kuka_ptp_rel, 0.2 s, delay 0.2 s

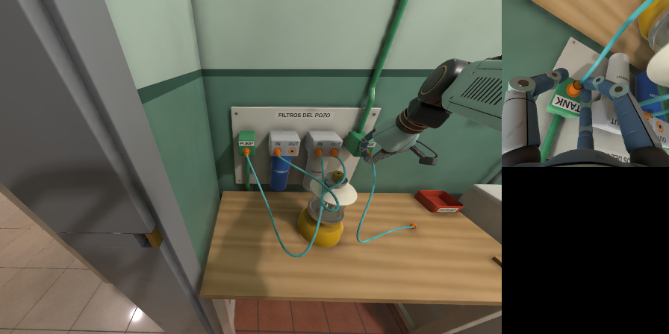R joints 21 2 77 17 60 -115, 573 -138 254, 49 1 -87, -1 100 0, 18, tips 0 -35 146, 5 3 145, -9 6 146. Torso joints 21. Base. Camera 111 213 523, 82 3 -57, 4 -100 0

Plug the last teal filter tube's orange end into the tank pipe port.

PTP_REL {A1 4.32, A2 -1.42, A3 1.07, A4 1.54, A5 1.70, A6 0.07}
GRIP(15.3)
SET_middle({middle_x 0.8, middle_y -1.3, middle_z -0.2})
